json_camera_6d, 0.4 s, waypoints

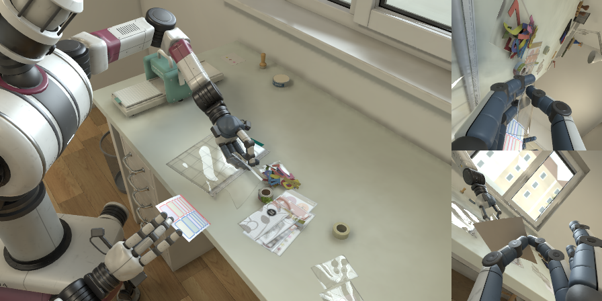R -131 160 901, 73 -64 23, 21 -10 -97, 0, tips 0 -6 145, 23 78 145, 0 6 149, -23 78 145. L 64 33 1133, 50 81 -30, 47 -54 -69, 0, tips 0 7 145, 23 4 145, 0 -9 148, -23 1 145. Camera 835, -3 -76 -65
{"right": {"position": [-0.131, 0.160, 0.901], "rotation": [-0.648, -0.759, -0.063, 0.214, -0.103, -0.971], "gripper": 0.000, "thumb": [0.000, -0.006, 0.145], "index": [0.023, 0.078, 0.145], "middle": [0.000, 0.006, 0.149], "ring": [-0.023, 0.078, 0.145]}, "left": {"position": [0.064, 0.033, 1.133], "rotation": [0.727, -0.202, 0.656, 0.474, -0.545, -0.692], "gripper": 0.000, "thumb": [0.000, 0.007, 0.145], "index": [0.023, 0.004, 0.145], "middle": [0.000, -0.009, 0.148], "ring": [-0.023, 0.001, 0.145]}}

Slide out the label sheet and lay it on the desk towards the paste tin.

{"right": {"position": [-0.131, 0.160, 0.901], "rotation": [-0.648, -0.759, -0.062, 0.214, -0.103, -0.971], "gripper": 0.000, "thumb": [0.000, 0.019, 0.130], "index": [0.023, 0.078, 0.145], "middle": [0.000, -0.035, 0.119], "ring": [-0.023, 0.078, 0.145]}, "left": {"position": [0.063, 0.033, 1.133], "rotation": [0.727, -0.202, 0.656, 0.473, -0.545, -0.692], "gripper": 0.000, "thumb": [0.000, -0.002, 0.141], "index": [0.023, 0.005, 0.145], "middle": [0.000, 0.000, 0.145], "ring": [-0.023, 0.002, 0.145]}}
